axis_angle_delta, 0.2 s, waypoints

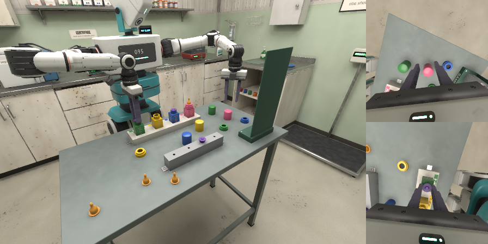R 318 -147 114, 0 0 -100, -100 8 0, 30. L 474 376 107, 0 0 -100, 91 42 0, 50. Base. Camera 1004 -437 485, -67 56 -49, 65 76 -3

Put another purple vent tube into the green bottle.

right position: 0.0 0.0 0.0; gripper: 5.0
base: 0.0 0.0 0.0
